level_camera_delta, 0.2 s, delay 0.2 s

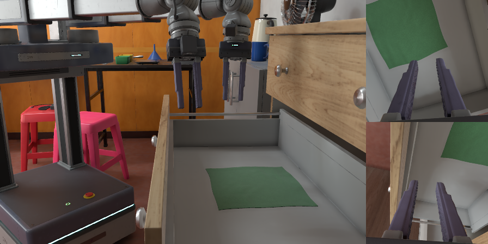R 15 138 681, 7 93 -37, 98 0 19, 28. L 130 150 826, -5 98 -21, -98 0 22, 28. Camera 922, 0 26 97, 100 0 0

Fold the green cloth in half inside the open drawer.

R544492499490514499500 L541491493485469501500
